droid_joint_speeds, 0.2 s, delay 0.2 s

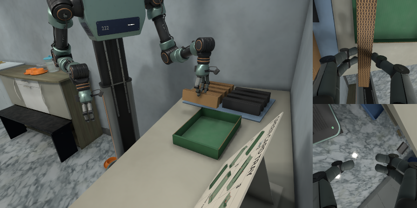R joints -43 7 135 0 -74 22, 261 -266 106, 30 -6 -95, 91 -27 30, 40, tips 0 -29 130, 12 28 131, -12 28 131. L joints 4 11 108 19 -111 115, 430 262 149, 1 -11 -99, 33 -94 10, 26, tips 0 21 145, 12 -22 146, -12 -21 147. Torso joints 875. Base. Camera 1129 -388 547, -79 44 -43, 52 85 -9

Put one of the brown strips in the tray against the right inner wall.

[0.00, -0.01, 0.00, 0.00, 0.00, 0.00, 0.69, 0.000, 0.000, 0.000, 0.000, 0.000, 0.000, 0.000, 0.000, 0.000, 0.49, -0.38, -0.70, -0.18, 0.22, 0.00, 0.91, 0.000, 0.000, 0.000, 0.000, 0.000, 0.000, 0.000, 0.000, 0.000, 0.000, 0.000, 0.000, 0.00]
